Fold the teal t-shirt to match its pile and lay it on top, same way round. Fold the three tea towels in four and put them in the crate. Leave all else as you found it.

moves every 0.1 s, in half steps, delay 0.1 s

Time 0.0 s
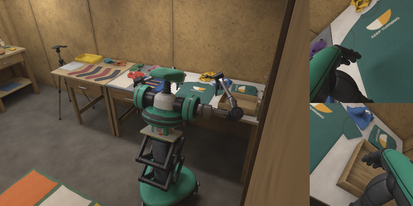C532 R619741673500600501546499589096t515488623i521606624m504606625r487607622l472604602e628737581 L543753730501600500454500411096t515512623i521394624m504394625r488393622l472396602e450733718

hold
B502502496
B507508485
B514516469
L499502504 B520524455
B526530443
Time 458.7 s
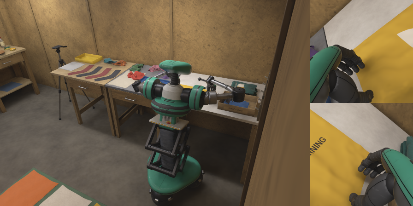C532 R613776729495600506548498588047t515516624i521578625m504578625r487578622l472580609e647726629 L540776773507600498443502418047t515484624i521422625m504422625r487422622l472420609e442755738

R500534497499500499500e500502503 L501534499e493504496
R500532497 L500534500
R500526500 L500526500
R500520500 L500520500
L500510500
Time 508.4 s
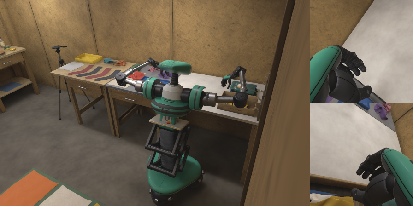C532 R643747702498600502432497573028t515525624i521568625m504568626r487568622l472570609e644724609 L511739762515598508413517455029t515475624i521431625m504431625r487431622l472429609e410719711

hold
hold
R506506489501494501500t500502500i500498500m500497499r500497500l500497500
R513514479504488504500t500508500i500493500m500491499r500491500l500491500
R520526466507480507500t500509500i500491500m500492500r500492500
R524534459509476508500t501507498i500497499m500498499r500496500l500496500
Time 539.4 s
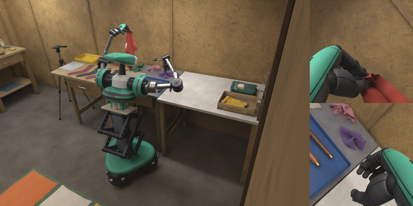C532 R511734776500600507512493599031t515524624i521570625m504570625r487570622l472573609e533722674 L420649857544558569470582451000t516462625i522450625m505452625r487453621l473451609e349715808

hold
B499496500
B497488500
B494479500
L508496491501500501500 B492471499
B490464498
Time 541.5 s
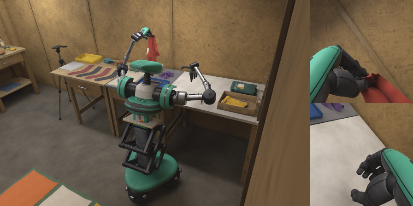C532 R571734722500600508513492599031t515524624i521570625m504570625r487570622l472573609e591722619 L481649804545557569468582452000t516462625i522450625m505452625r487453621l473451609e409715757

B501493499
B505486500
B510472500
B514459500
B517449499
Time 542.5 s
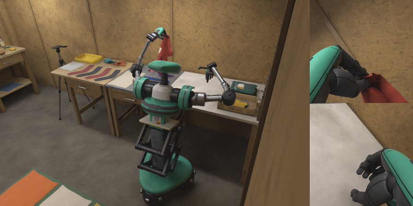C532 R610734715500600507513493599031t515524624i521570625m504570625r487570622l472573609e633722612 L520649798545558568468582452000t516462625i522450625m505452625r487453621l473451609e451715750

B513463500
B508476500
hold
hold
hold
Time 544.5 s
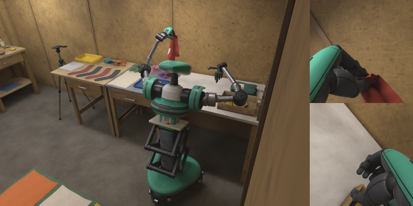C532 R624734713500600507513493599031t515524624i521570625m504570625r487570622l472573609e644722611 L534649796545558568468582452000t516462625i522450625m505452625r487453621l473451609e462715748

hold
hold
L511500494500502500500
L524504490
L541508484499506501500
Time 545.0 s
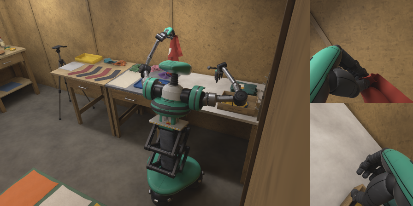C532 R624734713500600507513493599031t515524624i521570625m504570625r487570622l472573609e644722611 L535649795545558568468582452000t516462625i522450625m505452625r487453621l473451609e463715748

L551510480499508501500
L557508477499508501500
L557508477499506501500
L557510477499508501500
L557510477499508501500
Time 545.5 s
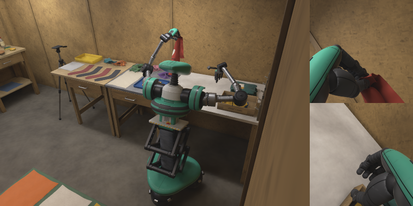C532 R624734713500600507513493599031t515524624i521570625m504570625r487570622l472573609e644722611 L549652790548559565464581453000t516462625i522451625m505452625r487453621l473451609e471714749

L557510477499508501500
L557510477499508501500
L557510477497508500500
L555508479497506500500e528494497
L547506481499506501500e523494497
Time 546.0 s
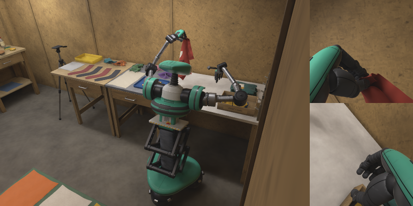C532 R624734713500600507513493599031t515524624i521570625m504570625r487570622l472573609e644722611 L564654784552561560460579454000t516462625i522451625m505452625r487453621l473451609e479713749

L532506487e517494497
L516502493
L504500496500502500500
hold
hold
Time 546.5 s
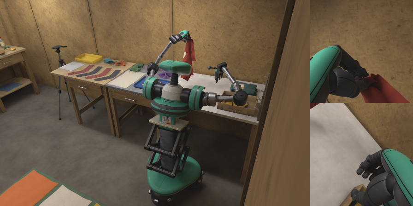C532 R624734713500600507513493599031t515524624i521570625m504570625r487570622l472573609e644722610 L569656782553562558458579455000t516462625i522451625m505452625r487453621l473451609e481713749

hold
hold
hold
hold
hold
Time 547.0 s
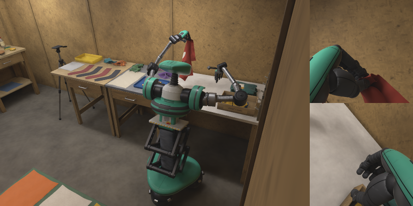C532 R624734713500600507513493599031t515524624i521570625m504570625r487570622l472573609e644722610 L569656782553562558458579455000t516462625i522451625m505452625r487453621l473451609e481713749

hold
hold
hold
hold
hold
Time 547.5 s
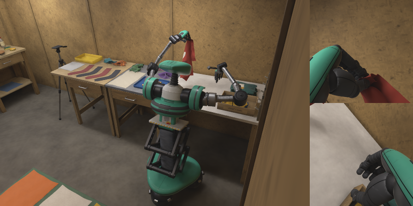C532 R624734713500600507513493599031t515524624i521570625m504570625r487570622l472573609e644722610 L569656782553562558458579455000t516462625i522451625m505452625r487453621l473451609e481713749

hold
hold
hold
hold
hold
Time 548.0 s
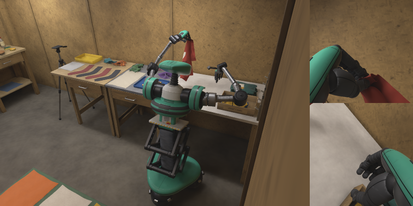C532 R624734713500600507513493599031t515524624i521570625m504570625r487570622l472573609e644722610 L569656782553562558458579455000t516462625i522451625m505452625r487453621l473451609e481713749

hold
hold
hold
hold
hold
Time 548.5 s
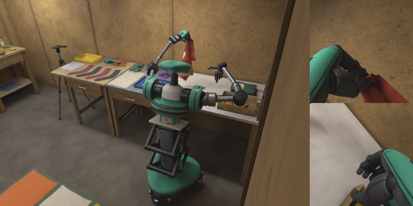C532 R624734713500600507513493599031t515524624i521570625m504570625r487570622l472573609e644722610 L569656782553562558458579455000t516462625i522451625m505452625r487453621l473451609e481713749

hold
hold
hold
hold
hold
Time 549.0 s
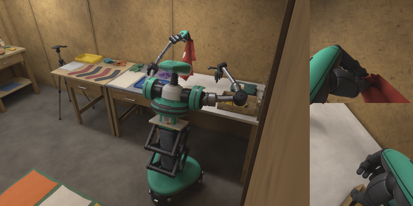C532 R624734713500600507513493599031t515524624i521570625m504570625r487570622l472573609e644722610 L569656782553562558458579455000t516462625i522451625m505452625r487453621l473451609e481713749

hold
hold
hold
hold
hold
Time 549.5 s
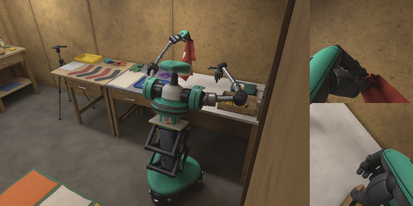C532 R624734713500600507513493599031t515524624i521570625m504570625r487570622l472573609e644722610 L569656782553562558458579455000t516462625i522451625m505452625r487453621l473451609e481713749

hold
hold
hold
hold
hold
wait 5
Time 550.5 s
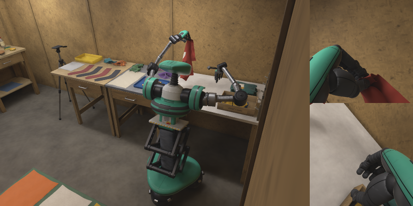C532 R624734713500600507513493599031t515524624i521570625m504570625r487570622l472573609e644722610 L569656782553562558458579455000t516462625i522451625m505452625r487453621l473451609e481713749

hold
hold
hold
hold
hold
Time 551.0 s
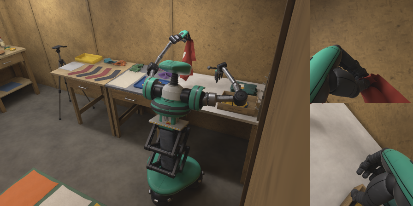C532 R624734713500600507513493599031t515524624i521570625m504570625r487570622l472573609e644722610 L569656782553562558458579455000t516462625i522451625m505452625r487453621l473451609e481713749

hold
hold
hold
hold
hold
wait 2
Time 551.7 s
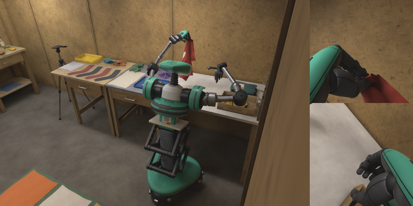C532 R624734713500600507513493599031t515524624i521570625m504570625r487570622l472573609e644722610 L569656782553562558458579455000t516462625i522451625m505452625r487453621l473451609e481713749

hold
hold
hold
hold
hold
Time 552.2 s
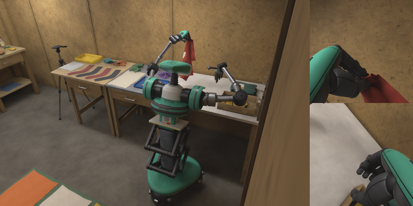C532 R624734713500600507513493599031t515524624i521570625m504570625r487570622l472573609e644722610 L569656782553562558458579455000t516462625i522451625m505452625r487453621l473451609e481713749

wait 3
R497502506504496501500t500494500i500506500m500506500r500506500l500505500
R494504514508490503500t500489500i500511500m500511500r500511500l501509500
R492508523513484504500t500485500i500515500m500515500r500512500l500514500
R489512528516478504500r500511500
R487514533518476504500
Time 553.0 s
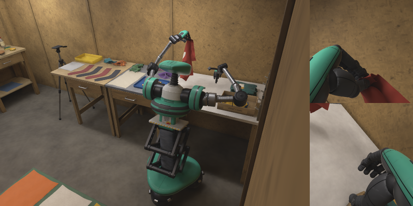C532 R622736717497599515503485599058t515510624i521584626m504584625r487583622l472586610e644723610 L569656782553562558458579455000t516462625i522451625m505452625r487453621l473451609e481713749

R487514533520476506500
R487512533520476506500
R489512534520476506500
R489514534518476507500
R489516534518476507500
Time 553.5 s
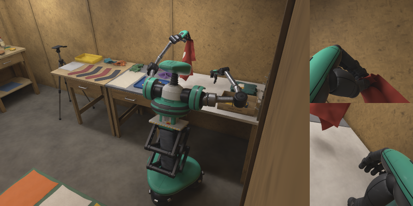C532 R618739726487595529483469594063t515508624i521585625m504586625r487586622l472588610e644725611 L569656782553562558458579455000t516462625i522451625m505452625r487453621l473451609e481713749

R489514534520476506500
R489514534520476506500
R486514534520476506500
R489514534518476507500
R489514534518476507500
